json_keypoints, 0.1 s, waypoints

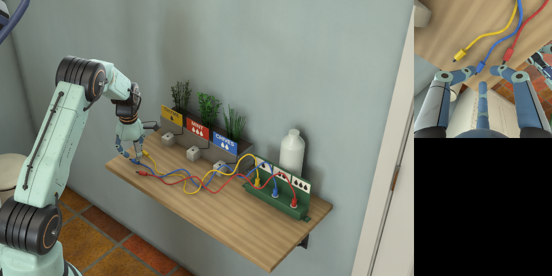R 403 408 50, 5 3 -100, -87 -50 -6, 31, tips 0 -23 147, 20 12 147, -21 12 147. Base. Camera -115 -1028 1290, 38 69 -62, 87 -49 0
{"arm": {"points": [396.8, 404.8, 169.9, 424.5, 420.6, 51.5, 380.6, 395.5, 48.7], "thumb": [0.0, -23.4, 147.1], "index": [19.8, 11.7, 147.1], "middle": [-20.6, 11.6, 147.2]}, "base": [0.0, 0.0, 0.000]}

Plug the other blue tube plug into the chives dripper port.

{"arm": {"points": [399.1, 408.7, 137.9, 426.7, 423.7, 19.4, 382.3, 399.3, 16.8], "thumb": [0.0, -24.2, 146.3], "index": [20.3, 11.8, 146.6], "middle": [-20.2, 11.3, 146.9]}, "base": [0.8, -0.4, 0.000]}
